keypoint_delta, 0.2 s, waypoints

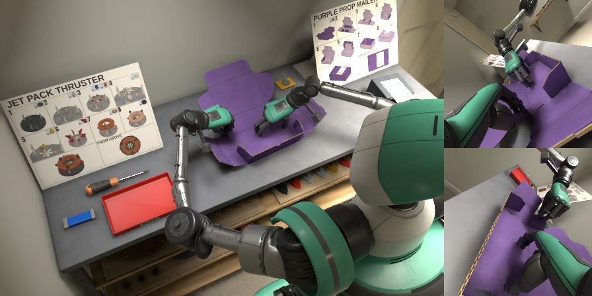R 189 1018 874, -7 99 15, -95 -2 -30, 79, tips 13 -1 124, 24 94 125, 6 93 125, -10 41 65, -21 39 58. L 21 975 833, 16 93 34, -85 30 -43, 0, tips 14 -41 124, 24 -52 124, 6 -54 126, -9 -40 61, -21 -40 55. Base. Camera 1035, 1 79 61, 100 -1 0

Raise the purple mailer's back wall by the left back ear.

R500511502498499497506501501t502501500i500500500m500500500r500500500l500500500 L520510485474497514475500514t504473487i497510495m499515492r500500498l500500499 B500500500
